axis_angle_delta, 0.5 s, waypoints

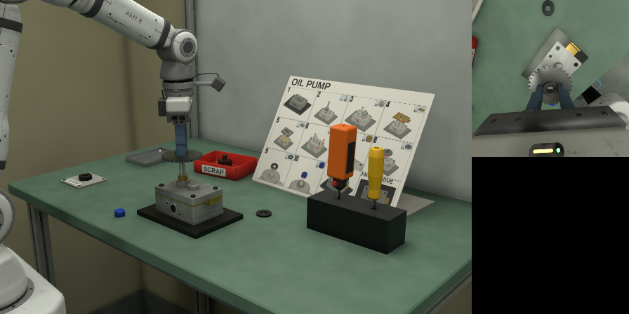R 509 11 157, 0 0 -100, -65 -76 0, 29. Camera -182 -963 491, 63 72 -29, 75 -66 -2

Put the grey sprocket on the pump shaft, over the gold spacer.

position: 0.0 0.0 -2.0; gripper: 0.0
